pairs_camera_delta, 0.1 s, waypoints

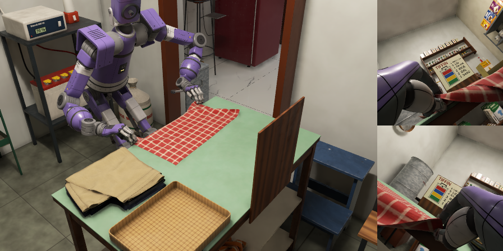R -256 73 1669, 73 67 13, 59 -54 -59, 0, tips 16 46 121, 22 57 125, 5 57 124, -13 54 121. L 47 -120 1962, 36 86 -36, -20 45 87, 0, tips 15 -49 124, 20 -64 126, 4 -60 126, -12 -52 120. Base. Camera 1766, -2 -84 -54

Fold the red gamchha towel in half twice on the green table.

R: position x=-3 y=-15 z=-8 rotation rx=+1.9 ry=-1.3 rz=+4.5 thumb thumb_x=+1 thumb_y=+7 thumb_z=-3 index index_x=-1 index_y=-7 index_z=-3 middle middle_x=+0 middle_y=-2 middle_z=-1 ring ring_x=+0 ring_y=+0 ring_z=+0 | L: position x=+1 y=-18 z=-7 rotation rx=+6.3 ry=-3.6 rz=+1.6 thumb thumb_x=+5 thumb_y=-32 thumb_z=-17 index index_x=+0 index_y=+21 index_z=-8 middle middle_x=+0 middle_y=+11 middle_z=-5 ring ring_x=+0 ring_y=+1 ring_z=+0 | base forward=+0 left=+0 turn_left=+0.0
